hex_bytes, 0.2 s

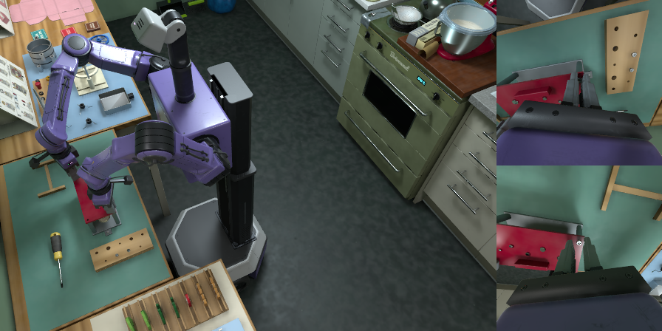R -617 1192 877, 0 100 0, -72 0 69, 20. L -458 1203 743, 0 100 0, 9 0 -100, 10. Base. Camera 1309, 1 79 61, 100 -1 0

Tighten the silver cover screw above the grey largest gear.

8067F684F800800800CAB800800800800800800FFF800800800
